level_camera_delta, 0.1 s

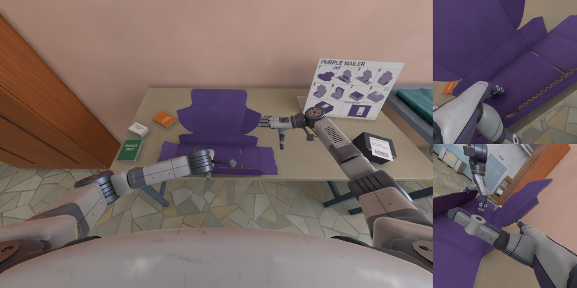R 234 558 456, -41 91 6, -89 -42 16, 96, tips 123 19 41, 21 147 92, 5 153 102, -18 145 98, -39 125 83. L -31 599 302, -1 100 -9, -6 -9 -99, 96, tips 16 8 123, 21 -104 125, 4 -107 125, -12 -106 121, -28 -103 103. Base. Head 0 54. Camera 1402, 0 81 58, 100 0 0

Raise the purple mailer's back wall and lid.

R519536535499509495499t500500500i509491511m500500500r500500500l500500500 L500509497495501500500t500500500i500498500m502505502r500500500l500499499 B500500500 E499500
